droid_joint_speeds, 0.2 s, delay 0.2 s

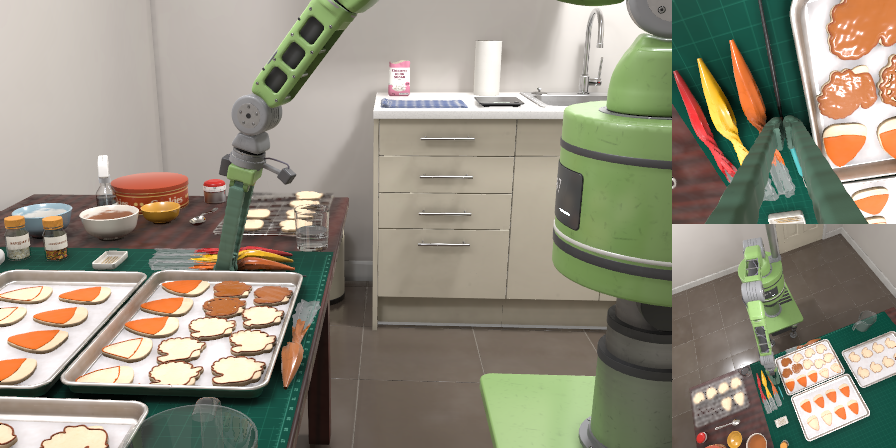R joints 15 75 66 -1 24 -8, 814 -197 27, 25 -7 -97, 11 99 -4, 0. Torso joints 102. Camera 487 1159 517, 7 -96 -28, -100 -7 -1

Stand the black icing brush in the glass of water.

[0.04, -0.24, 0.64, 0.03, -0.40, -0.06, 1.00, 0.000]
